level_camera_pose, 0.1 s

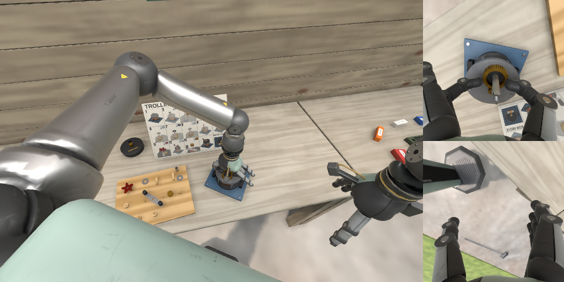R 321 426 120, -1 100 0, 58 1 82, 126, tips 0 -75 145, 23 74 147, 0 74 147, -23 74 147. L 71 650 339, 0 100 0, -95 0 31, 36, tips 0 28 129, 23 -102 130, 0 -26 131, -23 -102 129. Base. Head 20 51. Camera 1608, 0 78 63, 100 0 0
R580607280499600500558501582126t500500500i500500500m500500500r500500500 L518663335500600500405500531036t500500500i500500500m500500500r500500500 B500500500 E500500

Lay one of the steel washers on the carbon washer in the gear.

L517657335500600500404500529041t500502500i500499500m500497500r500499500 E499500
